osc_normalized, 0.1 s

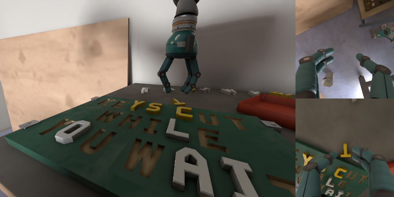R 497 47 56, -1 1 -100, 49 -87 -1, 37, tips 0 -28 146, 12 26 146, -12 27 147. L 252 637 153, 0 0 -100, -43 -90 0, 56, tips 0 37 145, 12 -35 147, -12 -36 146. Base. Camera 183 31 131, 88 32 -34, 34 -94 0

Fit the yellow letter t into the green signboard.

[0.002, -0.001, -0.032, 0.000, 0.000, 0.000, 0.50, 0.000, 0.030, 0.002, 0.000, -0.026, 0.000, 0.000, -0.028, 0.000, 0.000, 0.000, 0.000, 0.000, 0.000, 0.000, 0.11, 0.000, 0.000, 0.000, 0.000, 0.000, 0.000, 0.000, 0.000, 0.000, 0.000, 0.000, 0.000]
